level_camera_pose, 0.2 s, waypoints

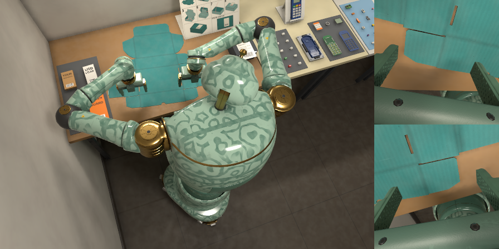R 73 1167 664, -4 100 -1, 98 5 17, 104. L -201 1166 612, 6 100 2, 98 -6 18, 101. Base. Camera 2046, 4 93 36, 100 -4 0
R518792416496600499598505517104 L450792403506600502598494518101 B500500500

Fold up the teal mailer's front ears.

R517800414495600499598505517100 L448800401506600501598494518101
